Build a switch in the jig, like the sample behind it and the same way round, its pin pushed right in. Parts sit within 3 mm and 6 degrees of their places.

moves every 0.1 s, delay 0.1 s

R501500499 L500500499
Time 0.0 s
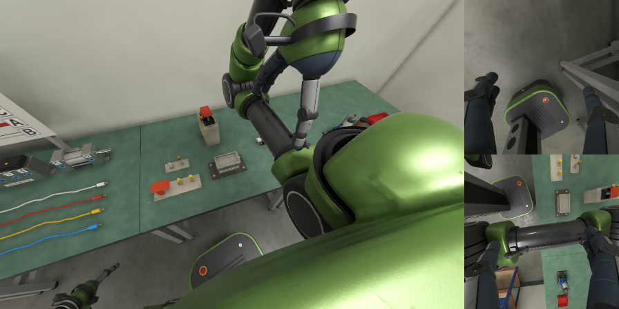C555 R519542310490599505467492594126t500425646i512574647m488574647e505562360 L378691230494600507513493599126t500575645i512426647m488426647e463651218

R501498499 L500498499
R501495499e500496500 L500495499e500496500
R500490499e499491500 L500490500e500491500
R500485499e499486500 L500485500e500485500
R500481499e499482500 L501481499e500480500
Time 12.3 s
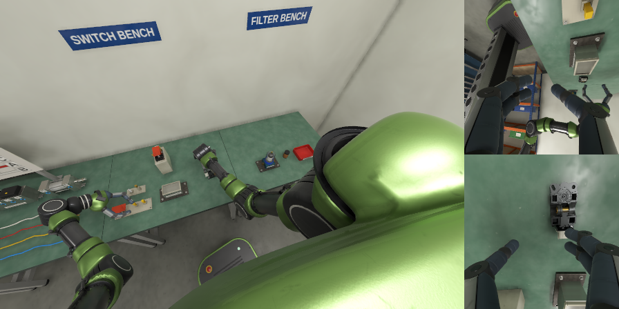C555 R453709382500600500542500409071t500455646i512544647m488544647e516645300 L375682306571571498503500600029t500524645i512477646m488477646e407641241

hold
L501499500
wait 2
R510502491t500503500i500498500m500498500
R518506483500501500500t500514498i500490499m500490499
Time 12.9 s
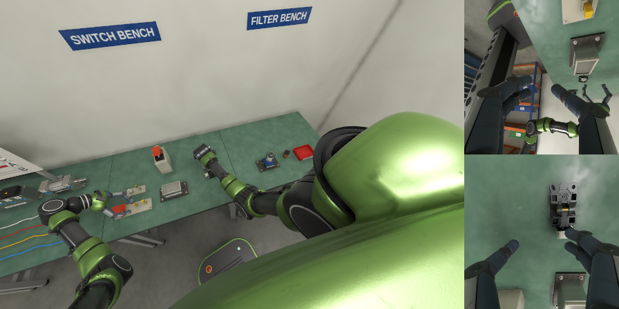C555 R453709382500600500541500409071t500455646i512544647m488544647e516645300 L375681306571571498503500600029t500524645i512477646m488477646e407641241

R526513475499502500500t500504500i500497500m500497500
R527518474499503500500t500516498i500487499m500487499
R520523481t500495501i500502501m500502501
R511526490i500503500m500503500
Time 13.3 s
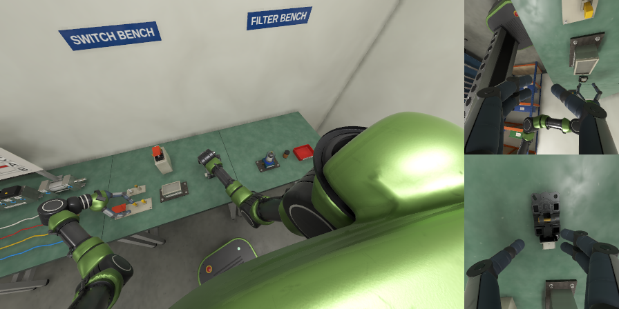C555 R460713375500600500539500408050t500468645i512535646m488535646e522648294 L375681306571571498503500600029t500524645i512477646m488477646e407641241

R504524497
R501520499i500503500m500503500
hold
R501505499
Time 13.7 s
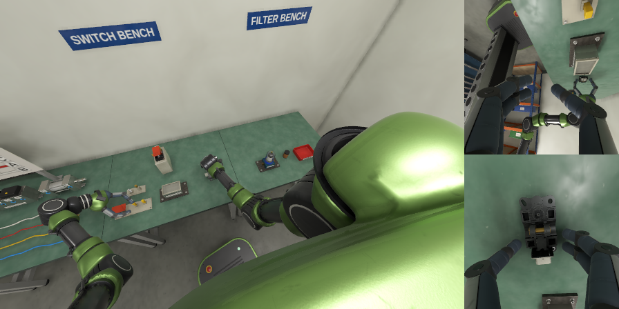C555 R462721374500600499539499408063t500459646i512540647m488540647e524649292 L375681306571571498503500600029t500524645i512477646m488477646e407640241

hold
hold
hold
hold
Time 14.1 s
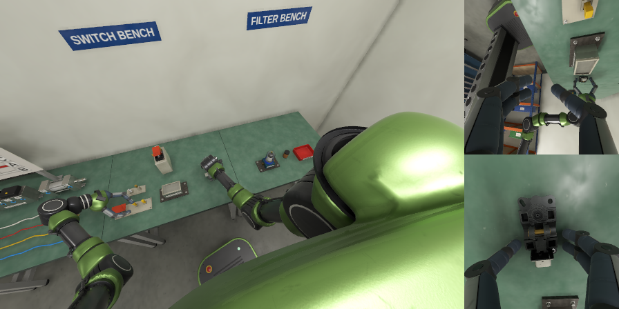C555 R462722374500600499539499408064t500459646i512540647m488540647e523649292 L375681306571571498503500600029t500524645i512477646m488477646e407641241

Rt500508500i500492500m500492500
Rt500512500i500488500m500488500
Rt500512500i500488500m500488500
Rt500504499i500497499m500497499
Rt500513496i500491498m500491498
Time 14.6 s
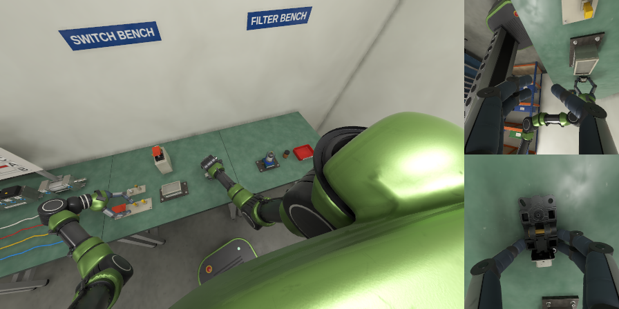C555 R462722374500600499539499408047t500467646i512531647m488531647e523649292 L375681306571571498503500600029t500524645i512477646m488477646e407641241

Rt500525491i500482495m500482495
Rt500531488i500476493m500476493
Rt500529489i500475493m500475493
Rt500529489i500473492m500473492
